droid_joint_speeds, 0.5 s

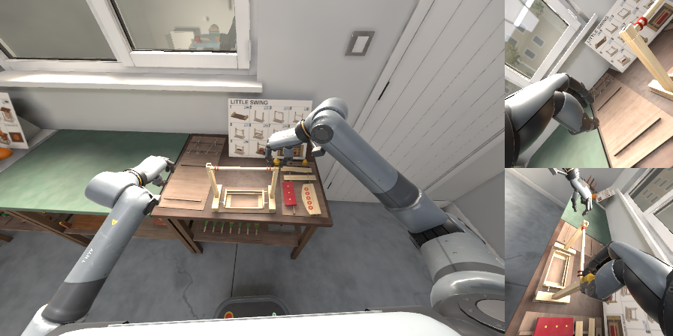R joints 32 47 -23 123 72 -80 -11, 519 -99 1010, 4 2 -100, 39 92 3, 12, tips 17 30 123, 24 57 124, 6 59 125, -14 43 56. L joints -10 36 -6 131 17 -57 11, 532 292 944, 37 8 -92, -90 25 -34, 30, tips 17 -23 124, 26 -70 125, 6 -70 125, -13 -40 66. Torso joints 663. Base. Camera 129 -3 1417, 67 -3 -74, -4 -100 0

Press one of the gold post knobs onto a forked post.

[-0.03, 0.00, -0.01, 0.01, -0.02, 0.02, -0.01, 1.00, 0.004, 0.022, -0.012, -0.002, -0.011, -0.006, 0.000, -0.011, -0.009, 0.000, 0.000, 0.000, 0.00, 0.00, 0.00, 0.00, 0.00, 0.00, 0.00, 0.69, 0.000, 0.000, 0.000, 0.000, 0.000, 0.000, 0.000, 0.000, 0.000, 0.000, 0.000, 0.000, 0.000, 0.000, 0.000, 0.000]
